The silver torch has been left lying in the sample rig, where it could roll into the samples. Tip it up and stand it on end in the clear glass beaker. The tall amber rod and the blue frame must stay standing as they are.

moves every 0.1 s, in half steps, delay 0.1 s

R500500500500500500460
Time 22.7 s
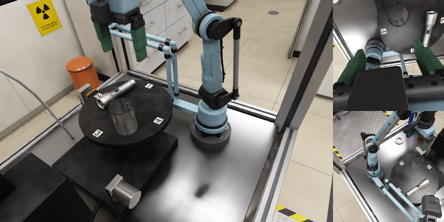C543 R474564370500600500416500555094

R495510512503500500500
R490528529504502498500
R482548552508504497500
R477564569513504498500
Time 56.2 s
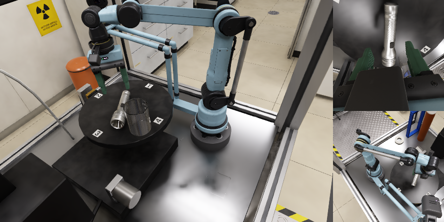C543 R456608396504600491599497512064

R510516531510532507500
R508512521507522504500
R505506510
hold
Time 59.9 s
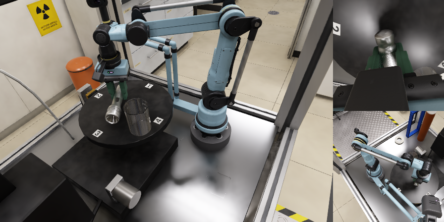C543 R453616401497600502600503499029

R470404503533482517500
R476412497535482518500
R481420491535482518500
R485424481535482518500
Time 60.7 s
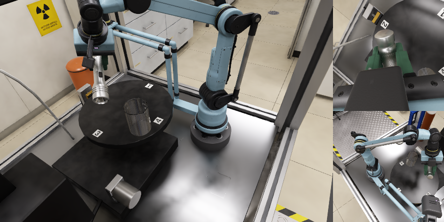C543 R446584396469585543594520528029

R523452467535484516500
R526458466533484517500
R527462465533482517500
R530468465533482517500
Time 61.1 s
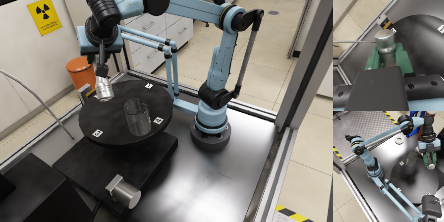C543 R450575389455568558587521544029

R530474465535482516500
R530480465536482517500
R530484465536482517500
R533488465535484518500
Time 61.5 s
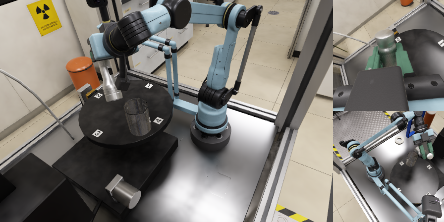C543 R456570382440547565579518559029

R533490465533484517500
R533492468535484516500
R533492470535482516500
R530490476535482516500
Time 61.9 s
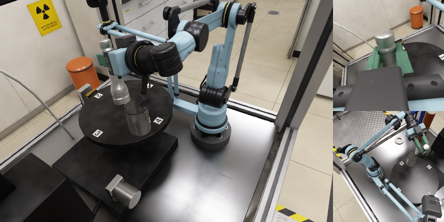C543 R462568376429524566569511571029

R530490482533482517500
R529492489527486514500
R527494495522490512500
R515496498
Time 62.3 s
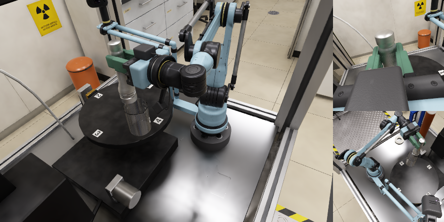C543 R469566372420503560560502580029

hold
hold
hold
R500520500
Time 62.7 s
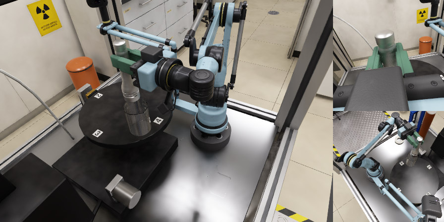C543 R470566372420499559559501580029

R500542500
R500570500
R500588500
R500596500501500499500
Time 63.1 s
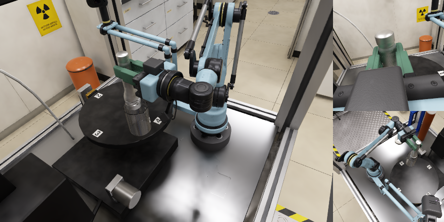C543 R470578372420499559559501580029

R500592500
R500576500
R500556500
R500534500
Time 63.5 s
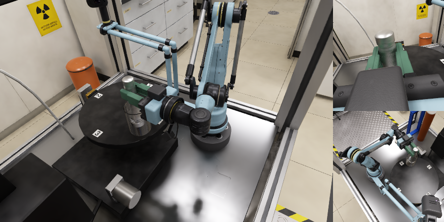C543 R470593372420499559559500580029

R499522499
hold
hold
hold
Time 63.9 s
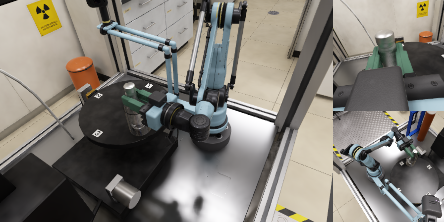C543 R470596372420499559559500580029

R500500500
R500502500
R500504500
R500500500
hold
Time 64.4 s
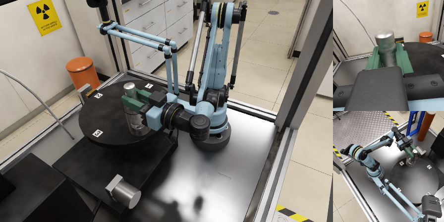C543 R470596372420499559559500580029

hold
hold
hold
hold
R500500500500500500516
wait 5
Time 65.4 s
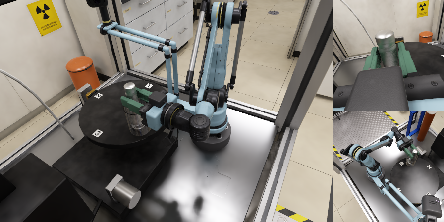C543 R470596372420499559559500580045

R500498500500500500517
R500486500
R501468501
R500442500
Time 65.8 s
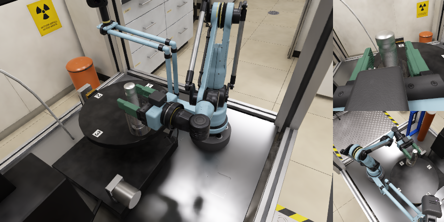C543 R470595372420499559559500580062

R500418500
R500404500
R501398501
R500410500
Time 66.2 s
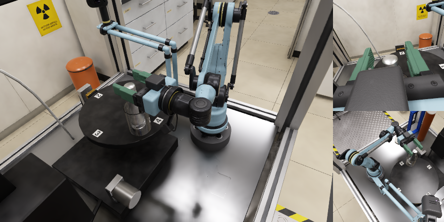C543 R470579372420500559559500580062

R500426500
R500456500
R500480500
R500496500
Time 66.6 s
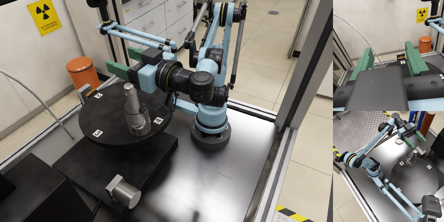C543 R470566372420500559559500580062

hold
hold
hold
hold
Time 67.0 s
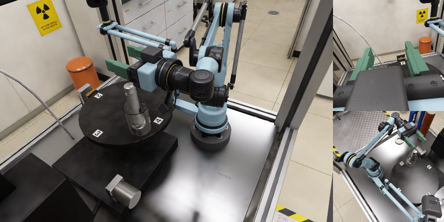C543 R470566372420499559559500580062

hold
hold
hold
hold
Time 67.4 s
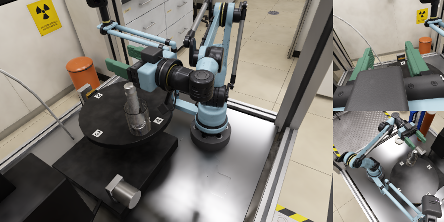C543 R470566372420499559559500580062

done
